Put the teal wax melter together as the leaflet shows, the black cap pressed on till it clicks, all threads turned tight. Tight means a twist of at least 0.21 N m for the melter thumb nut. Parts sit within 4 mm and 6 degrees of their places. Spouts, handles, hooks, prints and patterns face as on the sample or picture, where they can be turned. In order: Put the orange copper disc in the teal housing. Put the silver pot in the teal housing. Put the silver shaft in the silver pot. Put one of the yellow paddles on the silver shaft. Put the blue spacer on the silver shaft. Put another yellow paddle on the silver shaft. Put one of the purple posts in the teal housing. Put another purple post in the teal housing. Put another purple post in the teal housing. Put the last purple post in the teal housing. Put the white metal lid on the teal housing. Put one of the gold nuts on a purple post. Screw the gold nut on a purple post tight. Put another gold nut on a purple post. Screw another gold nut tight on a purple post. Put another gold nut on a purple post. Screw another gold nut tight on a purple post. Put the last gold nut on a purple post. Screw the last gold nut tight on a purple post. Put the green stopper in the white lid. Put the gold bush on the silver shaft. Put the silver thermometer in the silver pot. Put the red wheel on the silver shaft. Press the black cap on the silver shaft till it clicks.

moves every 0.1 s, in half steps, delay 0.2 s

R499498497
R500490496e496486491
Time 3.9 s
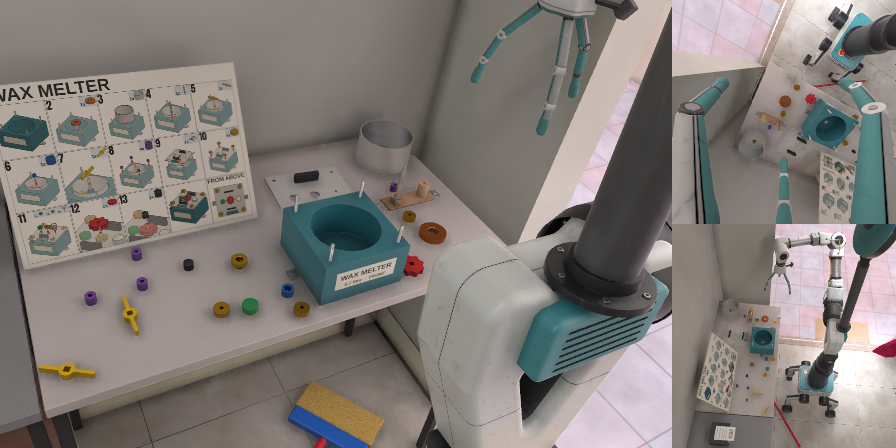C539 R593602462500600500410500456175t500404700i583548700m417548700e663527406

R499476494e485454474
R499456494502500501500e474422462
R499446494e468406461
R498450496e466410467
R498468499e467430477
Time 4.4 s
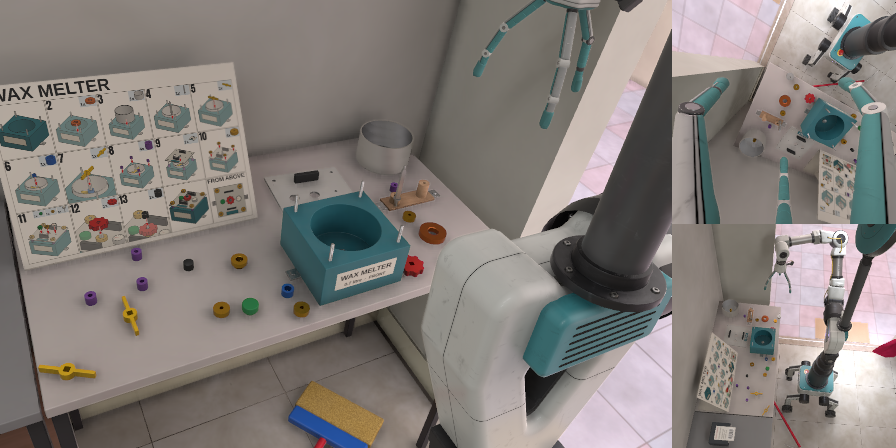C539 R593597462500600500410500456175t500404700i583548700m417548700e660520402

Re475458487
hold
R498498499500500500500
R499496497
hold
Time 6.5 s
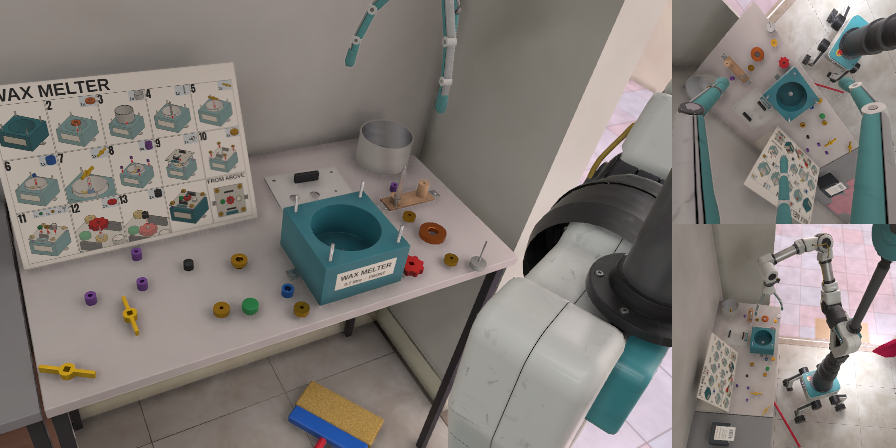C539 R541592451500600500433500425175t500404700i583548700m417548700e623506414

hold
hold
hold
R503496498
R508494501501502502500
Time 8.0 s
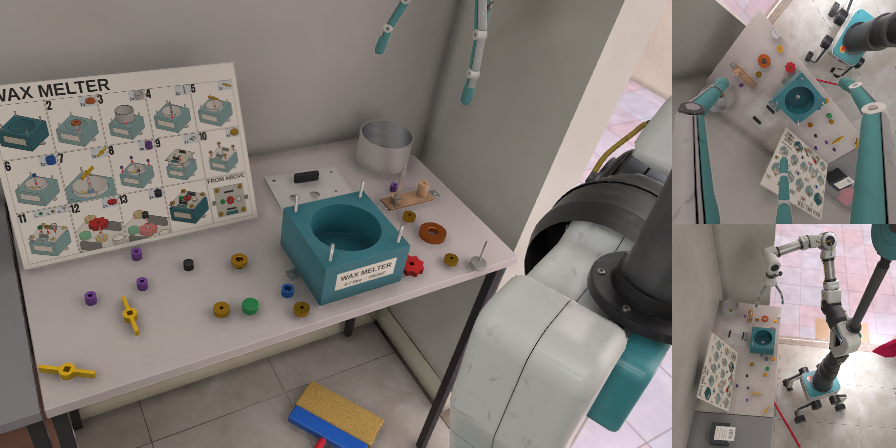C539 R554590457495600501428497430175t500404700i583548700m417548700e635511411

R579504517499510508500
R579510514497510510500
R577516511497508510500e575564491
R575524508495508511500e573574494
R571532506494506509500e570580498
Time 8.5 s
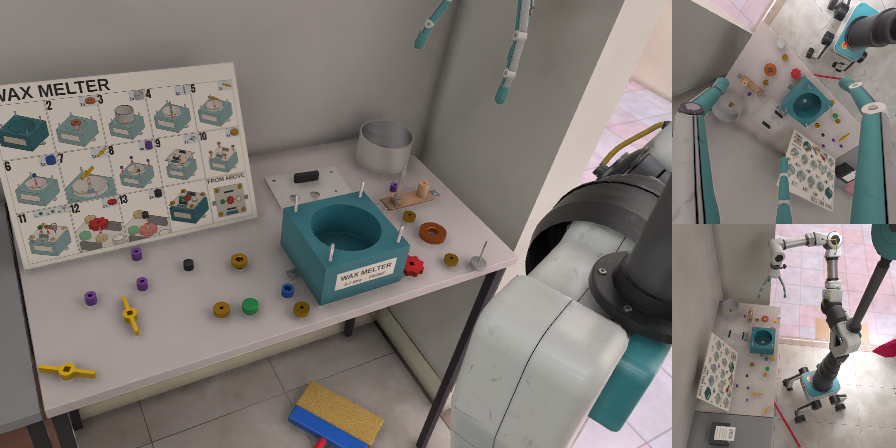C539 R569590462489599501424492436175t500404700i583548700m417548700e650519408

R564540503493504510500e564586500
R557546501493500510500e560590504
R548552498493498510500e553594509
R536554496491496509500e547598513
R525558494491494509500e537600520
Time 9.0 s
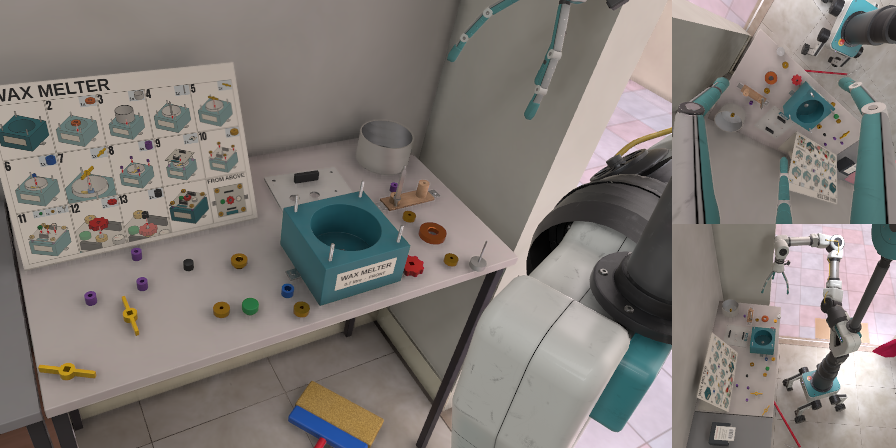C539 R583597463480598497422483439175t500404700i583548700m417548700e665535406

R515560494491492509500e528600525
R504562492491488509500e521602529
R493560490491486509500e512598533
R483558490492482506500e503590538
R473554490494480505500e492584543
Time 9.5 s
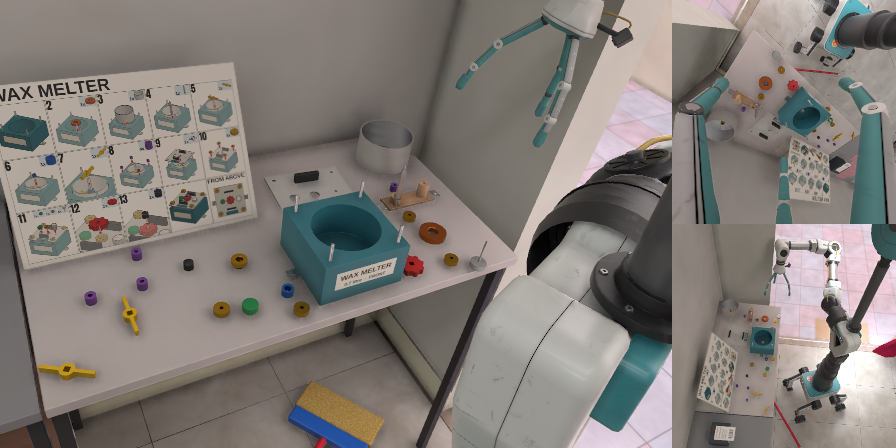C539 R588608463474596491426474438175t500404700i583548700m417548700e673556410

R466550490497478502500e484578546
R460544492498478501500e480570547
R457538492500476500500e474564549
R453532492502476499500e466556552
R453526492503474498500e465548550
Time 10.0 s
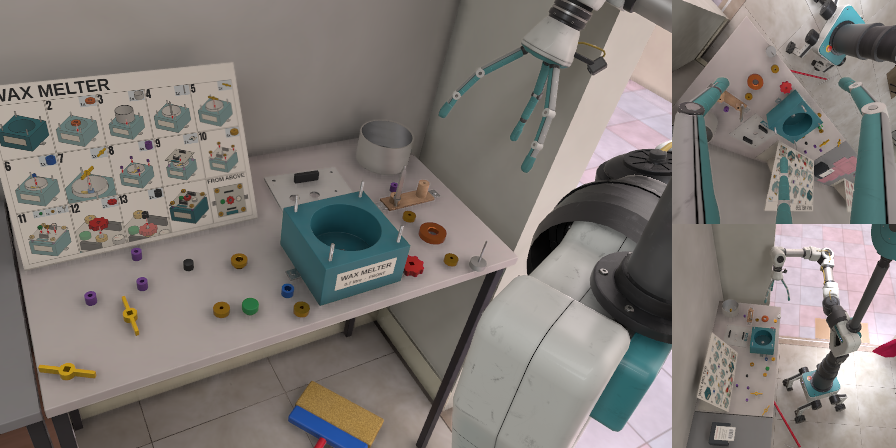C539 R583621460472594482437468429175t500404700i583548700m417548700e671573418

R452520495506474495500e461532548
R455512496508474494500e460524546
R456508497510476493500
R457502499510478493500
R461496501511478492500
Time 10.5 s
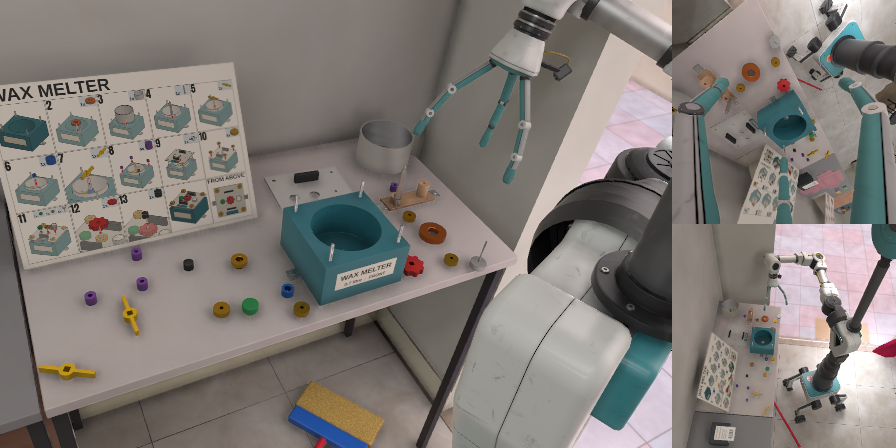C539 R574627460477595480451471418175t500404700i583548700m417548700e663582429

R467492502513480491500
R471490504513480491500
R474488504513482491500
R477486506513484491500
R480484507513486491500e470488524
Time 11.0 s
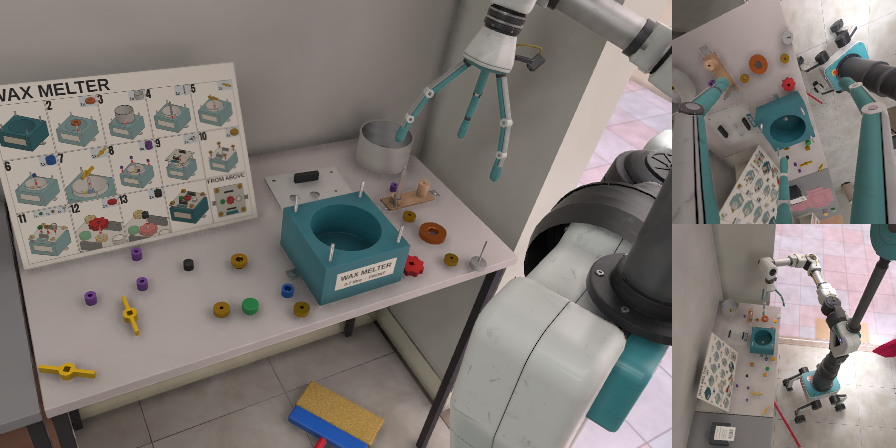C539 R567628461485598484462479410175t500404700i583548700m417548700e655582437

R483482507513488491500e475486520
R487482507513490491500e477486516
R492484506511492492500e481490514
R492484506510492493500
R495486506510494493500
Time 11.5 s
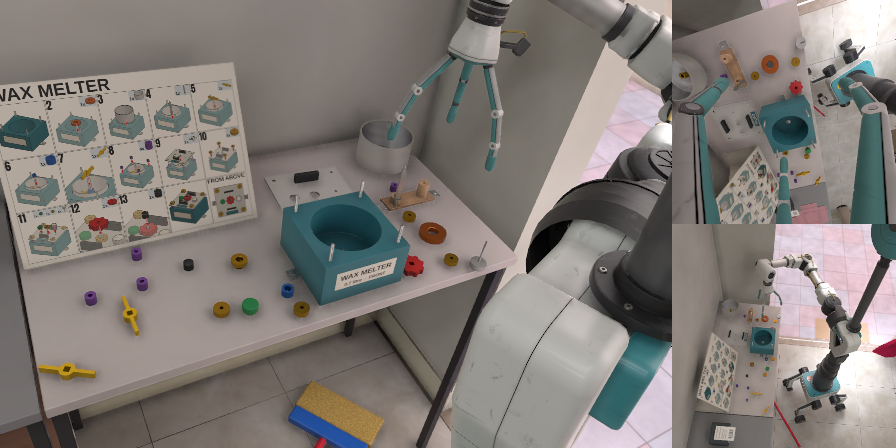C539 R563625463493599492471490405175t500404700i583548700m417548700e648580443

R495486504508496494500
R497488502506496495500
R498490501505498496500
R500492500
hold
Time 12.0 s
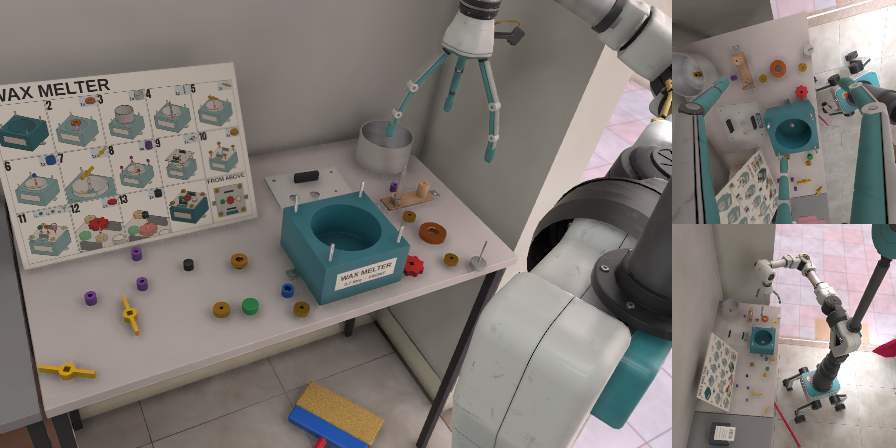C539 R562623465499600498475498403175t500404700i583548700m417548700e644579445

Re503494498
hold
hold
hold
hold
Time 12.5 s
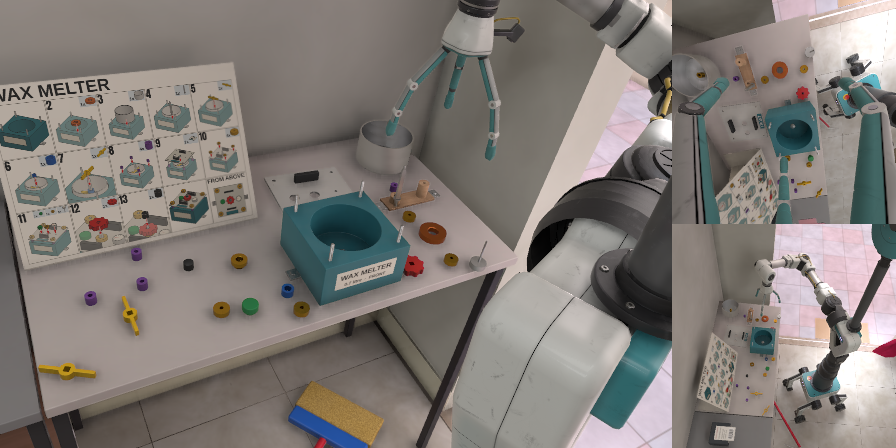C539 R562622466500600500476500403175t500404700i583548700m417548700e644578445

R504498499500498500500t500505500i495497500m505497500
R511502502t500511500i491495500m509495500
R517520507500496500500t500512500i490494500m510494500
R521542509500494500500t500511500i491495500m509495500
R524562510500494500500t500511500i490495500m510495500
R524572510502492499500t500511500i491495500m509495500
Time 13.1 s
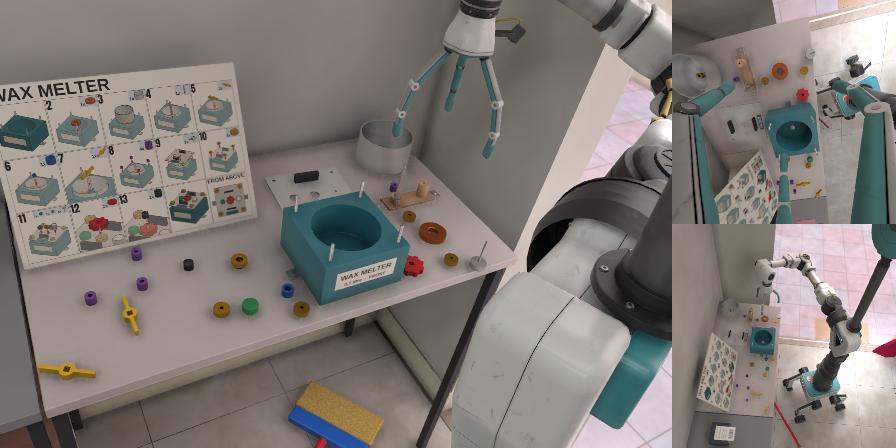C539 R563622467500600500476500403162t500413700i576544700m424544700e645578445

R524576510502492499500t500511500i491494500m509494500
R524578510500492500500t500511500i491494500m509494500
R524578510501492502500t500511500i490494500m510494500
R524580510501492502500t500511500i490495500m510495500
R520580508501492502500t500511500i490495500m510495500
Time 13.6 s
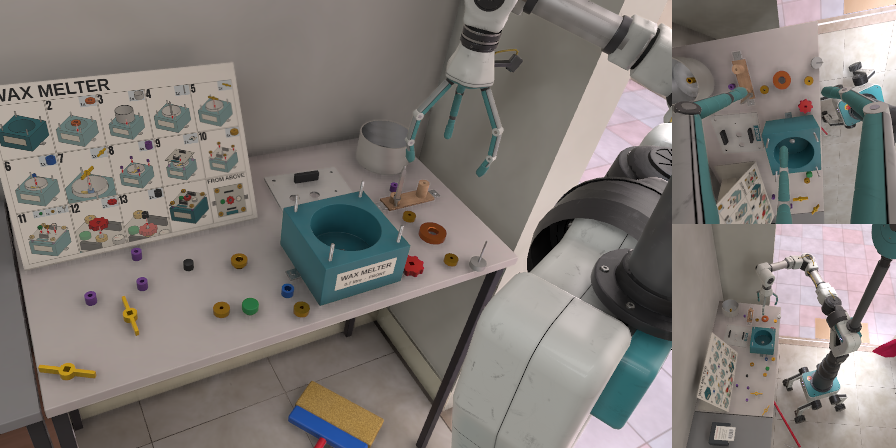C539 R569638470501600500482500402123t500433700i559534700m441534700e651581441

R516580505500492500500t500511500i490494500m510494500
R514580505500492500500t500512500i490494500m510494500
R512580503502492499500t500512500i490494500m510494500
R508582501500492500500t500504499i495497499m505497499
R506582501501492502500t500517497i478487496m522487496
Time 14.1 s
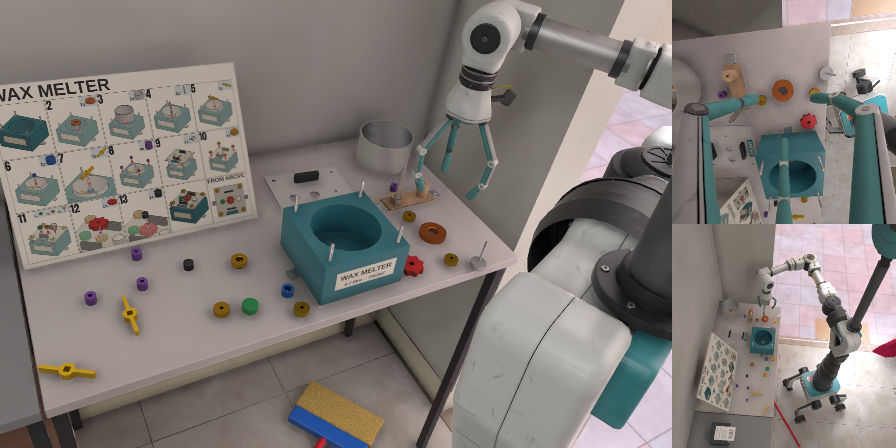C539 R573655472500600500488500401085t500452700i543525700m457525700e655582437

R502578499501494502500t500502500i497498500m503498500
R500570497t500511499i487493498m513493498
R502558496t500493502i508505502m492505502
R500544497502498499500t500495501
R500526497
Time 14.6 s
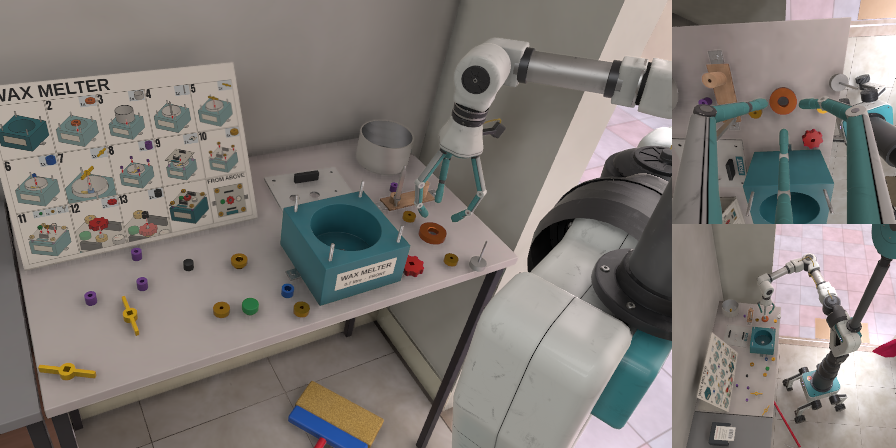C539 R574672472500600500492500400054t500465699i528516698m472516698e654583438

hold
hold
R500498497
hold
hold
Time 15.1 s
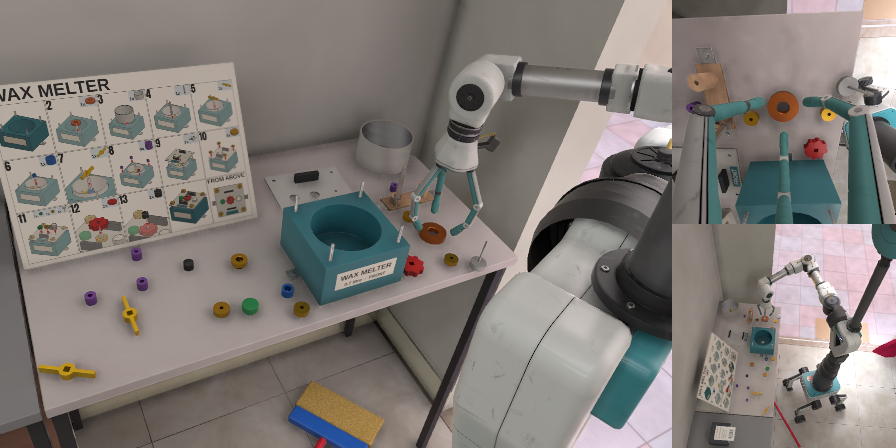C539 R574678472500600500493500400066t500460700i534520700m466520700e653583439

hold
hold
R499494496
hold
R499494496
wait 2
R500512497
R502526499
R503536500
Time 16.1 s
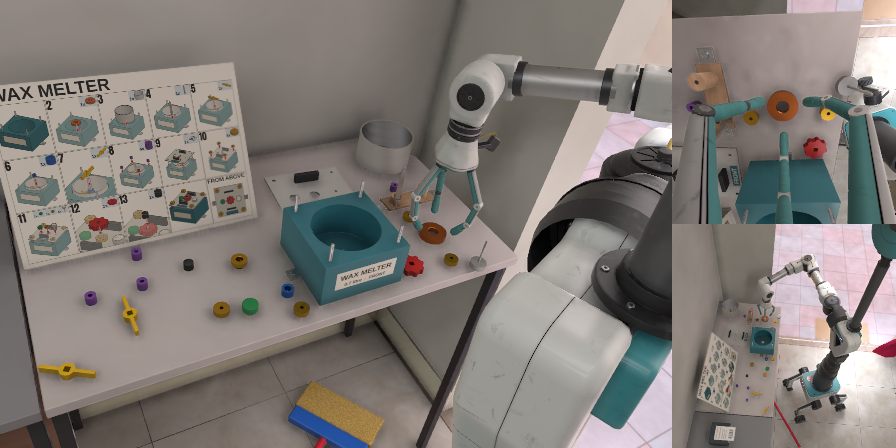C539 R574678472500600500493500400066t500460700i534520700m466520700e653583438

R501532502
R500522500
hold
hold
Rt500503500i497498500m503498500
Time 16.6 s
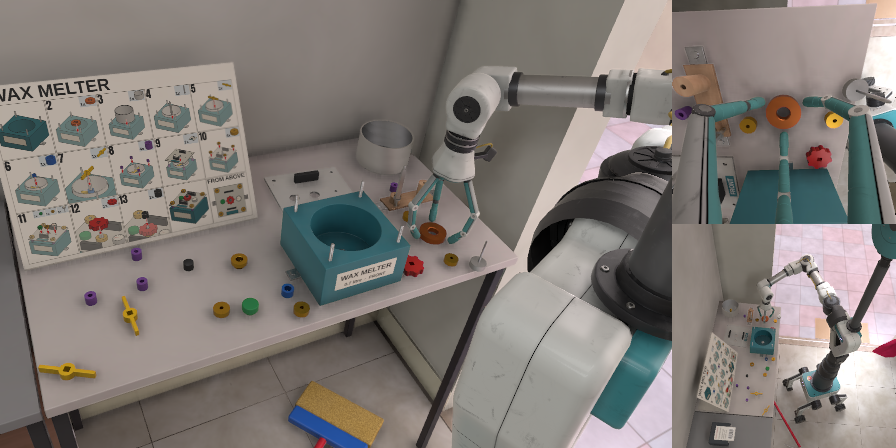C539 R574684473500600500493500400066t500460700i534520700m466520700e652584439

Rt500505500i495497500m505497500
Rt500505500
Rt500506500i495497500m505497500
Rt500506500i495497500m505497500
Rt500501500i495497500m505497500
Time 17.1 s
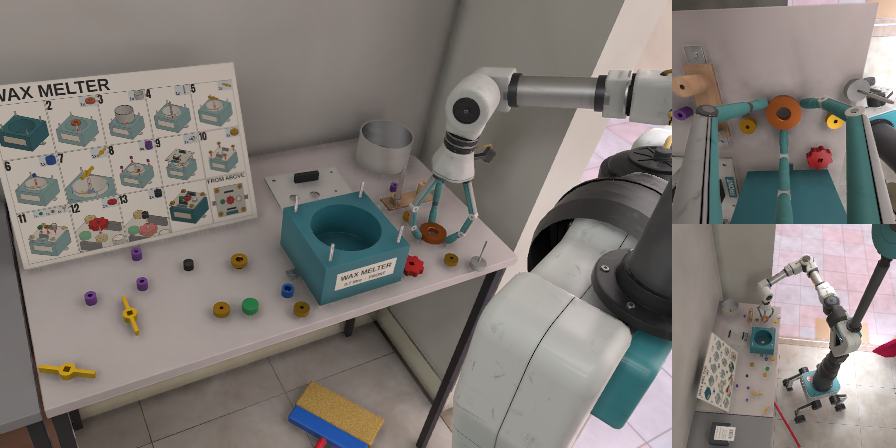C539 R574685473500600500493500400056t500466700i529517700m471517700e652584440

Rt500503499i497498499m503498499
Rt500509498i490494497m510494497
Rt500515496i483491495m516491495
Rt500516496i481489494m518490494
hold
Rt500514497m518489495
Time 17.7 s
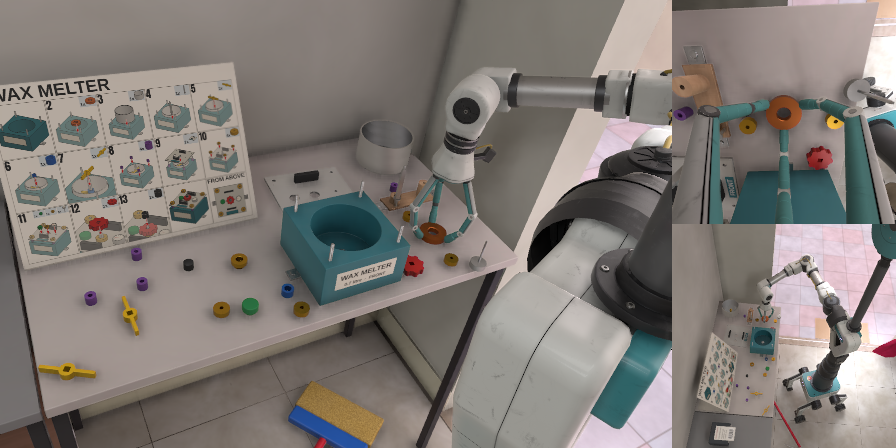C539 R574685473500600500493500400049t500469699i527516700m474516699e652584440

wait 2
R493470493
R483442487
R464412477
R447396467
R428394458
R418398451
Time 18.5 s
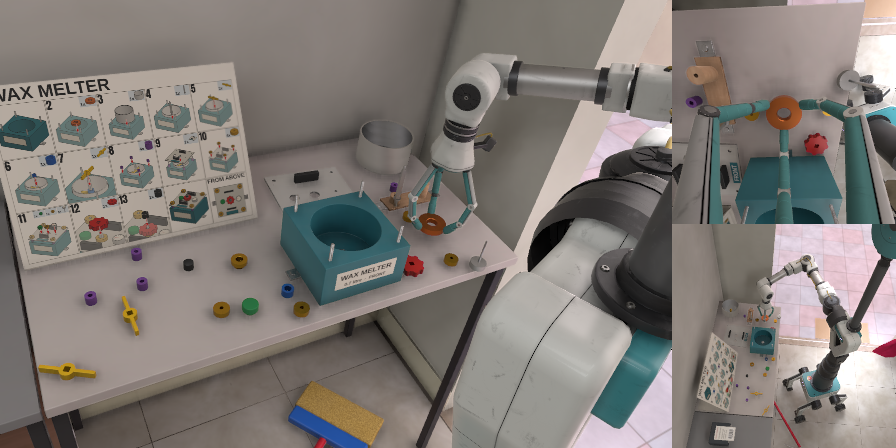C539 R572678472500600500493500400049t500469699i527516699m474515699e652584439

R407410446e440494543
R401424441e428488547
R391446438
R385468433
R384492431
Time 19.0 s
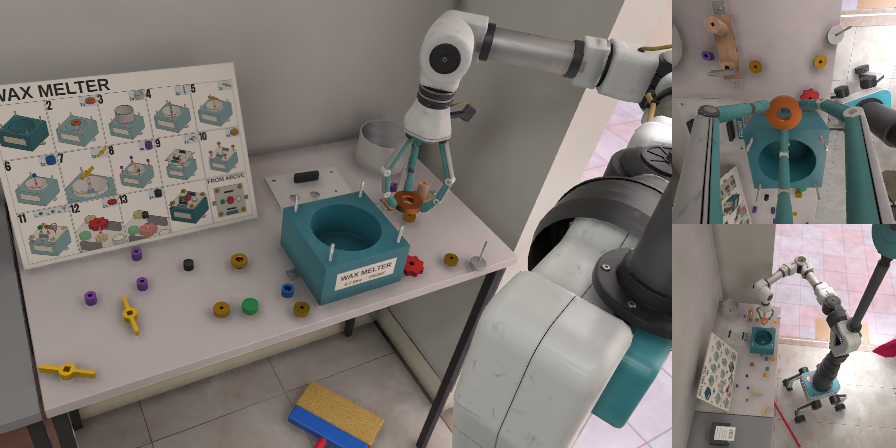C539 R553657461500600500493500400049t500469699i527516699m474515699e642583447

R385514433i483488495
R405548443
R430578457
R460590472
R481582484500500503500
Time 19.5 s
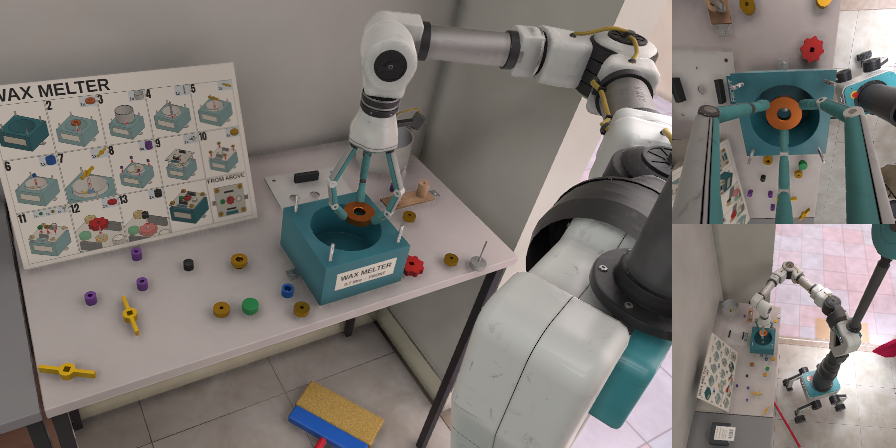C539 R530660448501600501493501400049t500469699i527516699m474515699e619583457

R494554492
R499526496
hold
hold
hold
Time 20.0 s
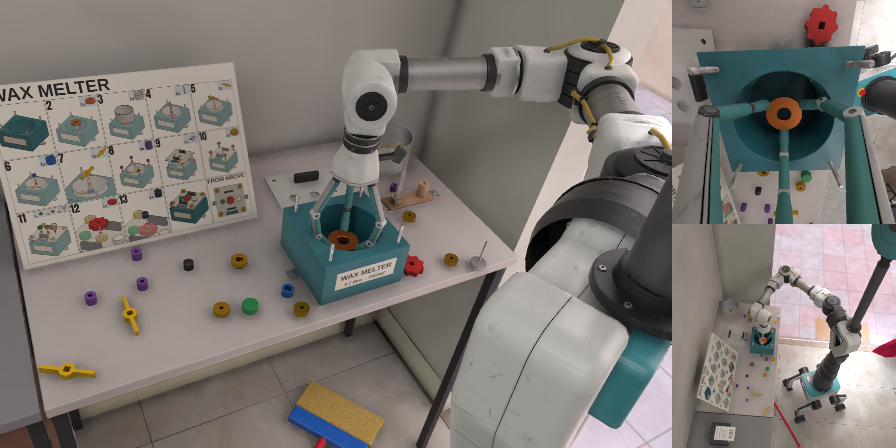C539 R526673446500600500493500400049t500469699i527516699m474515699e613588458

R501506502
R502514503t500510498i486491496m514492496
R502514503t500503499i495497499m505497499
Rt500499500i501500500m499500500
Rt500499500i501501500m499501500
Rt500499500i502501500m498501500
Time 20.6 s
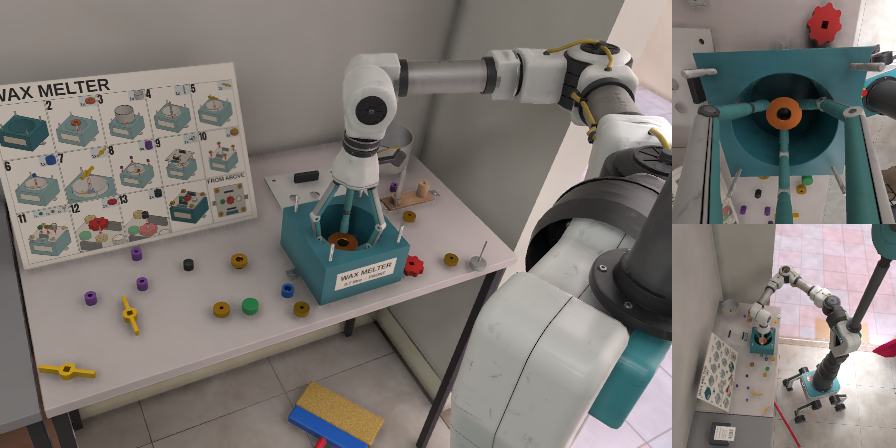C539 R526676447500600500493500400050t500468699i527516700m474516699e613589458

Rt500498500i503502500m497502500
Rt500499500
Ri504502500m497502500
Ri505502500m496502500
R500496497
R500492497i506502500m495502500
R500484497m494502500e504490499
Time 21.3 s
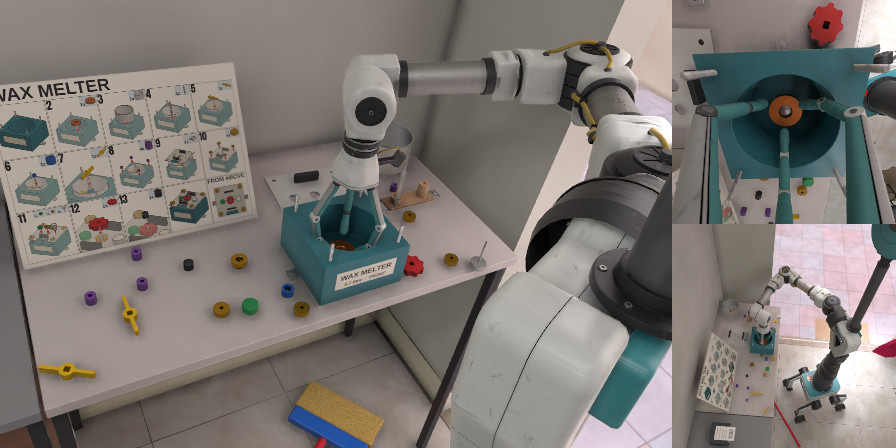C539 R526676447500600500493500400052t500466699i527517699m473516699e613589458

R499476496i507503500m494502500
R499478496
hold
Rm496502501
Ri504502501
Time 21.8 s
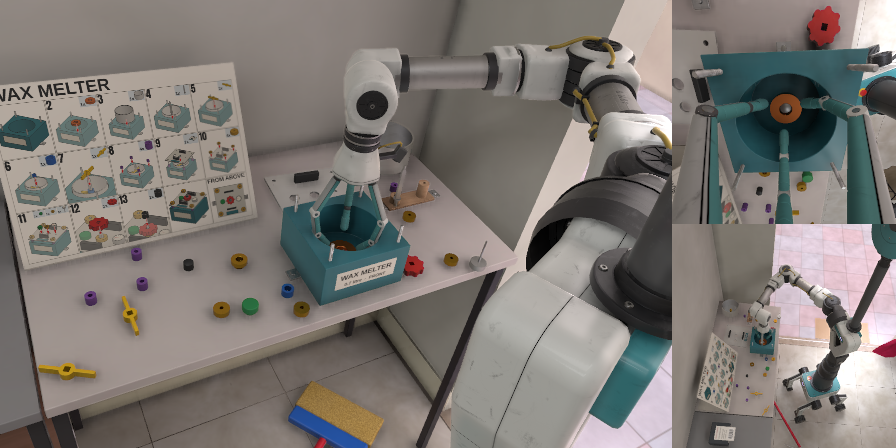C539 R526673447500600500493500400056t500466699i531518699m471517699e613587458

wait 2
R502472496
R502444496500498500500t500497500i505503500m494503500
R500412497500494500500t500491500i511506499m488507499
R501396502500488500500t500486500i510506499m489506499
R507400527500484500500t500484501i511506500m489507500
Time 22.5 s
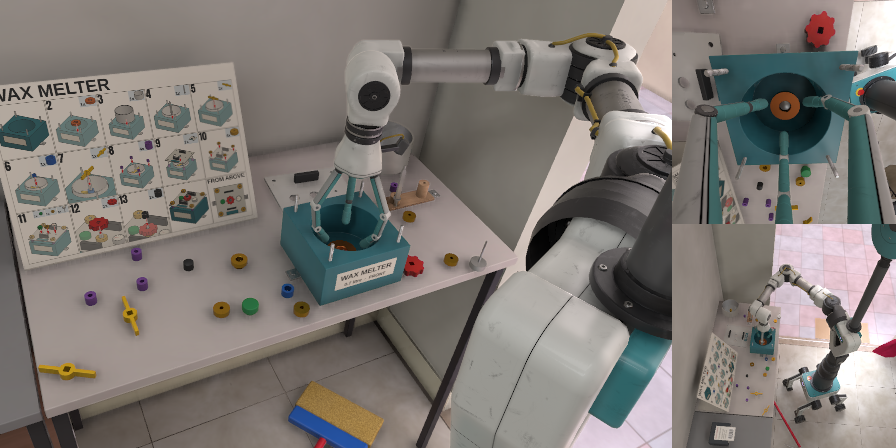C539 R526668447500600500494500400065t500464699i535520700m466520700e614586458

R515416555500482500500t500483500i511506500m489507500
R525444586500484500500t500483500i513507500m487508500
R532468605500484500500t500483500i514508500m486508500
R536488615502484499500t500484500i514509500m485508500e529494492
R536494617502482499500m490505500e523494494
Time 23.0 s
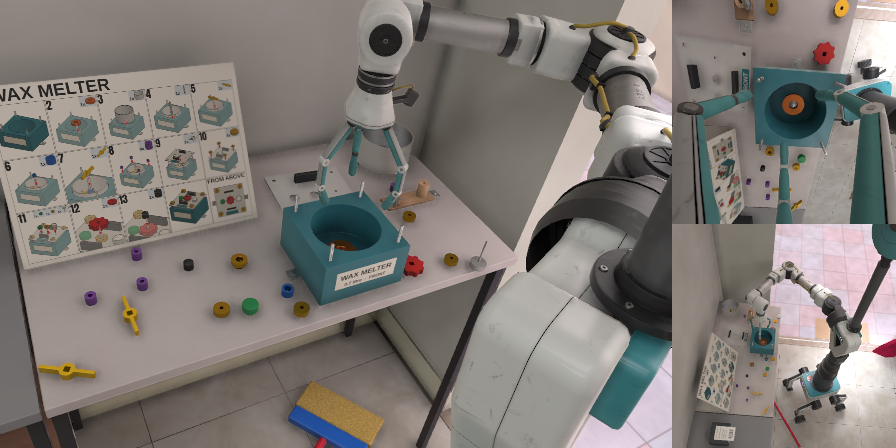C539 R529651457500600500505500400113t500436700i555531700m446532699e617581457

R535496620502482499500
R534498619503482500500
R537502619503484500500i501500500
R535504617503484500500
R535508617502484499500
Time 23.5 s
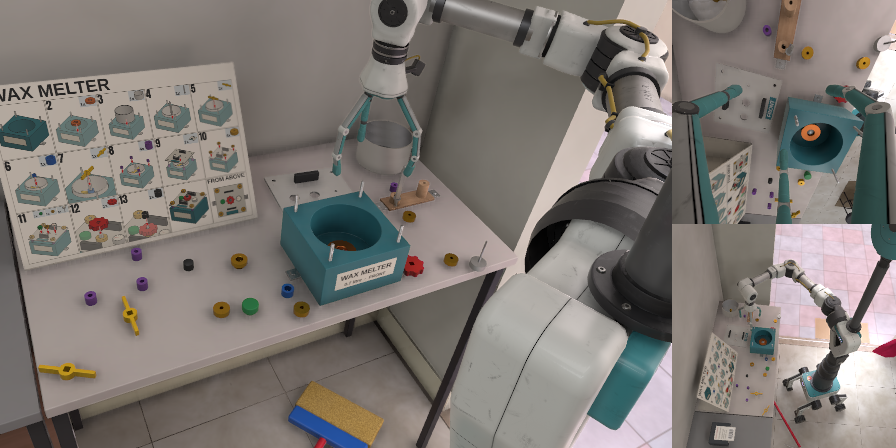C539 R536650482500600499517499402140t500424700i566539700m434538700e621581456

R535512617502482499500
R534516616503482500500
R534520616503482500500
R534522616503482500500
R533526614503482500500
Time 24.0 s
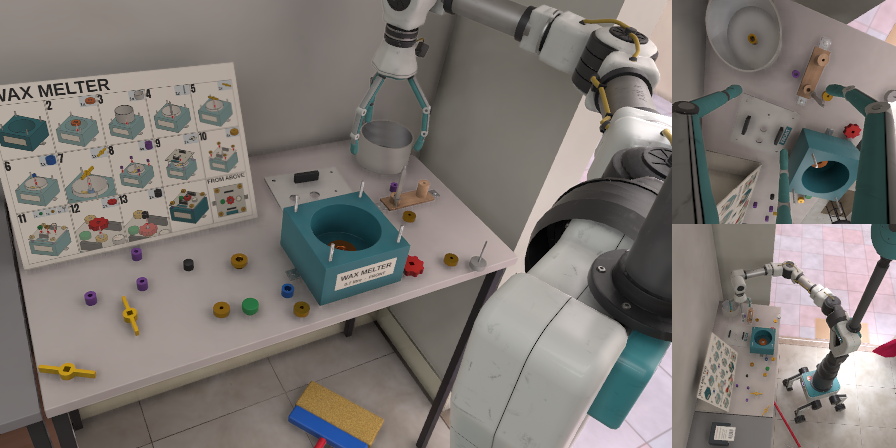C539 R544653507500600499529499404140t500424700i566538700m434538700e618582457

R534530611503484500500
R533534604503484500500
R526536584502486499500
R520538562502490499500
R512526533
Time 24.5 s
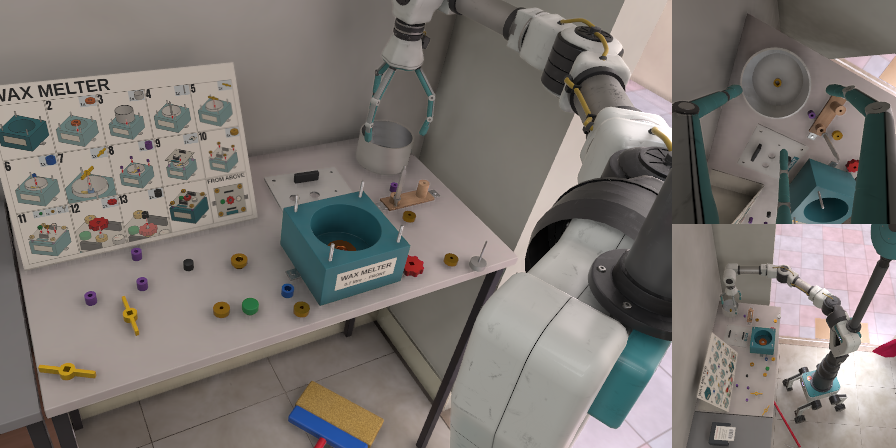C539 R550660531500600499541499409140t500424700i567538700m434538700e607584459

hold
R503500500503498500500
hold
hold
hold
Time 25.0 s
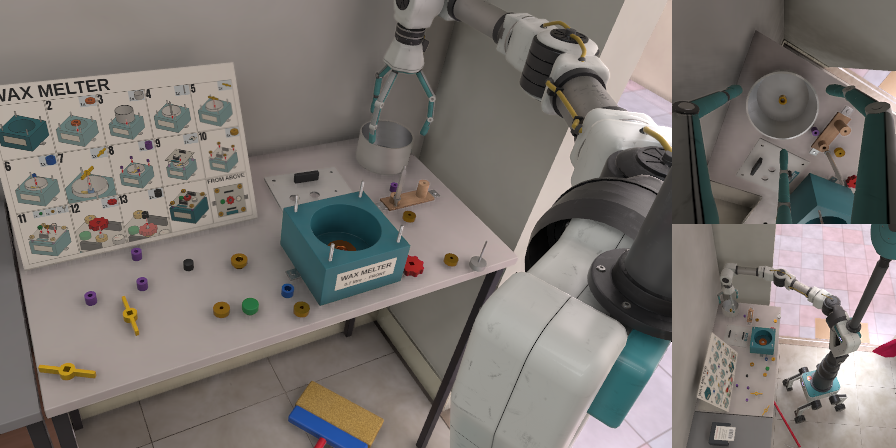C539 R552664538500600500544500410140t500424700i567538700m434538700e599586460

R499512496
R498524497
R496534498
R496530498
R499520496
hold
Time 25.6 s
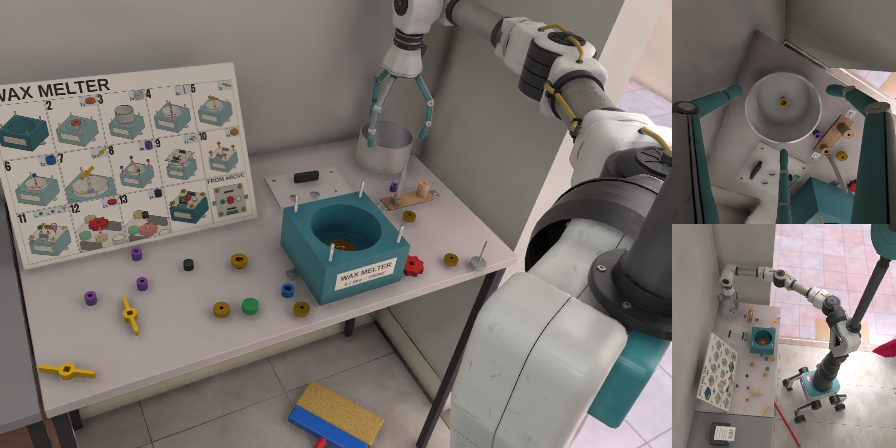C539 R552667538500600500544500410140t500424700i567538700m434538700e598588460

hold
Rt500503500i498499500m502499500
Rt500505500i496498500m504498500
Rt500505500i496498500m504498500
Rt500505500i496498500m504498500
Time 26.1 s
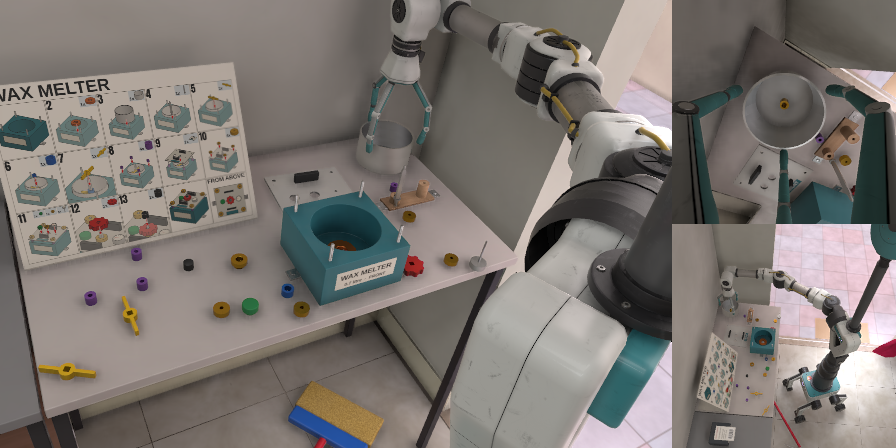C539 R552671538500600500544500410138t500425700i566538700m435538700e598589460

Rt500505500i496497500m504498500
Rt500505500i496497500m504498500
Rt500505500i496497500m504498500
Rt500505500i496498500m504497500
Rt500501500i499500500m501499500
Rt500507501i490495501m510494501
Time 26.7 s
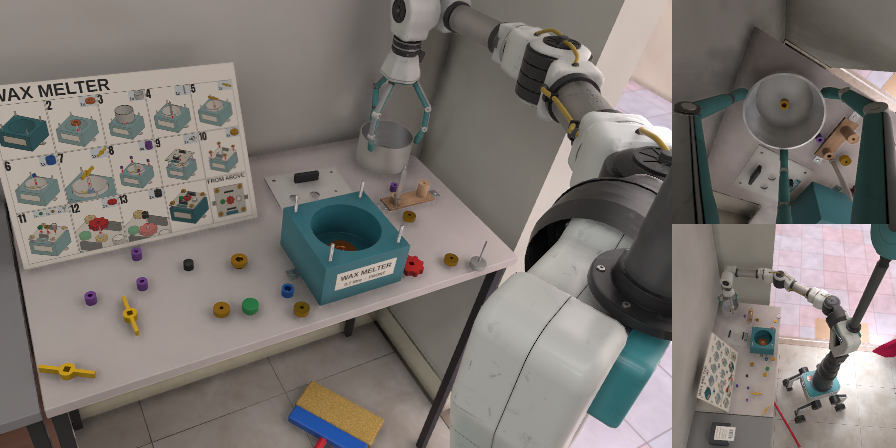C539 R552671538500600500544500410121t500434699i558534699m441534699e598589460

Rt500514500i481489500m519489500
Rt500519500i476486500m524486500
hold
Ri477486500
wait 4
R501496494
hold
hold
R498470484
R495442472
R487412448e545462497
R481396425e555458495
R475394407e557460491
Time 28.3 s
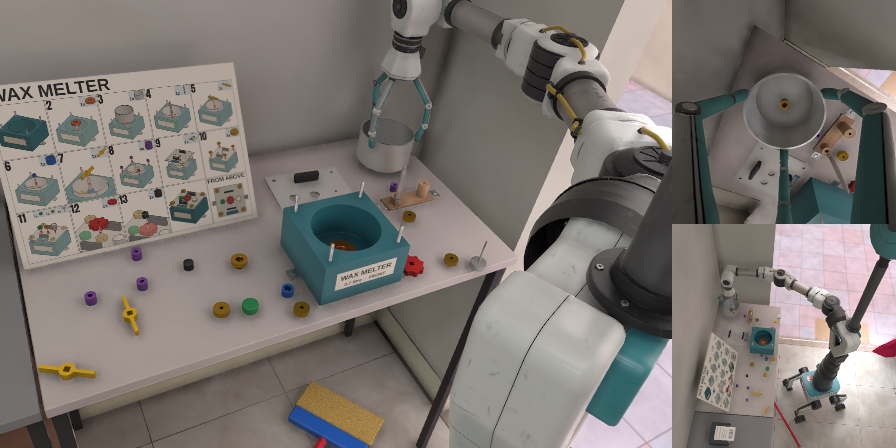C539 R551666536500600500544500410118t500436699i557533700m443533700e600588460

R473396398e550466491
R473402394e543470491
R473408391i477485500m524487500
R468420385
R467434379
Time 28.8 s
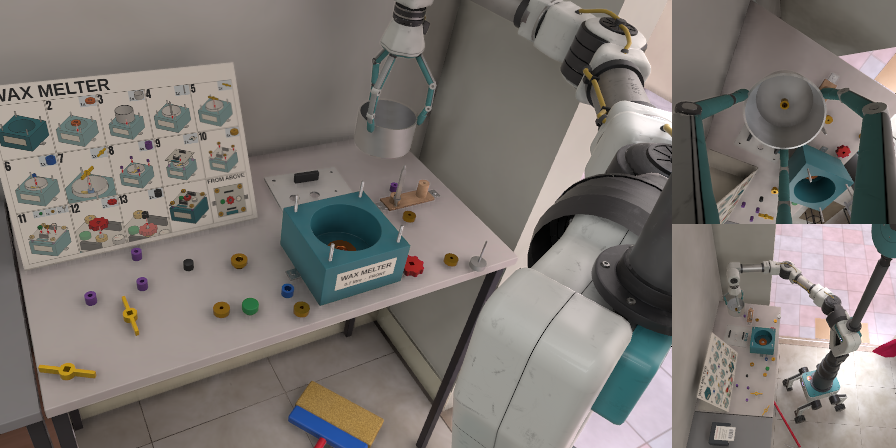C539 R547648519500600501544501410118t500436699i557533700m443533700e613579458

R466450371
R466464367
R463476364
R464484361
R464490361
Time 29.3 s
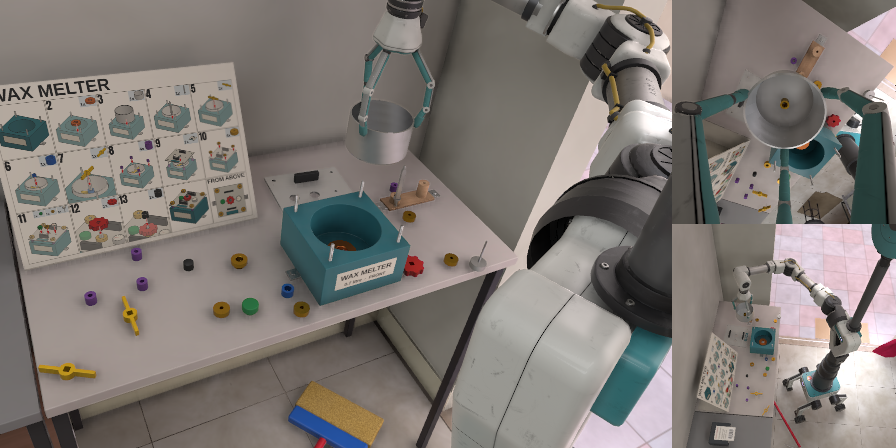C539 R539635492500600501544501410118t500436699i558533700m443534700e620577456

R462492362i475487500m522486500e494494502
R462494362
R463500364
R466518371
R471542388
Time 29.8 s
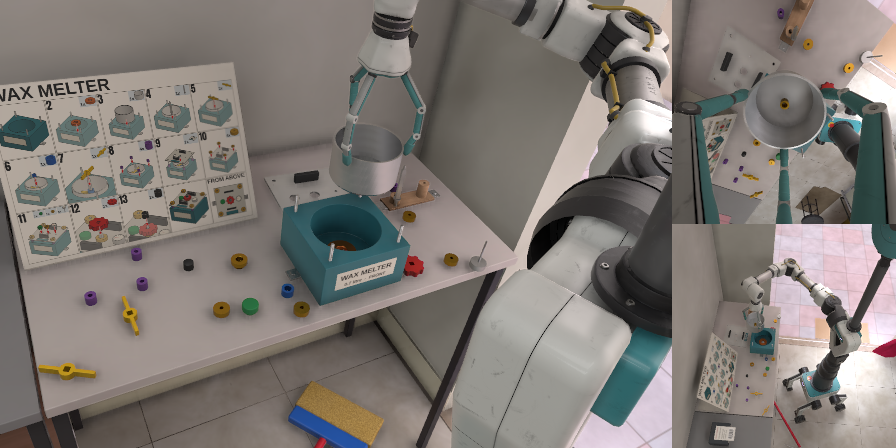C539 R532634467500600501544501410118t500436699i557533700m443533700e619576456

R480560421i477485500m524487500
R489564454
R498546480
hold
R500504497
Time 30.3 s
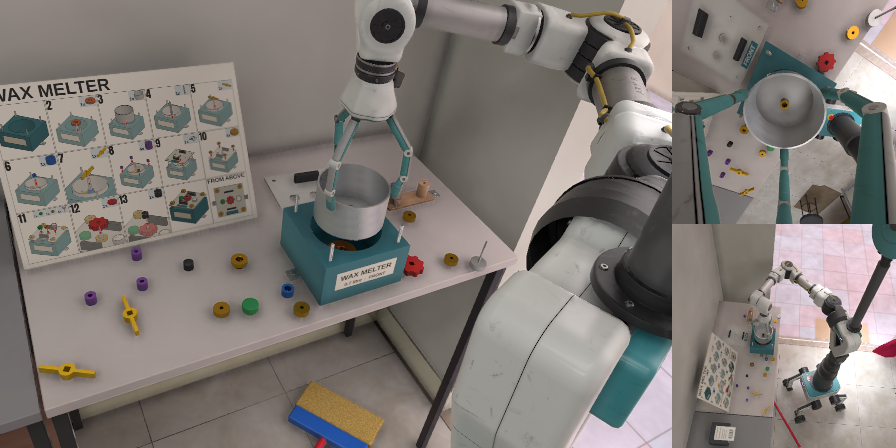C539 R526645446500600500544500410118t500436699i558533700m443534700e614578458

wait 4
Ri476487500m522487500
R500496497
hold
hold
R499498498
R497502500
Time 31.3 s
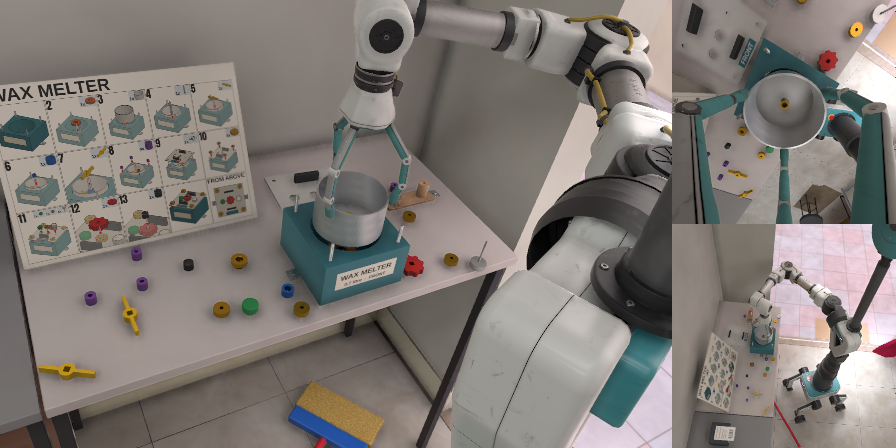C539 R526647446500600500544500410118t500436699i558533700m443534700e614579458

R497504500
R499508498
R499508498
R500510497
R500510497
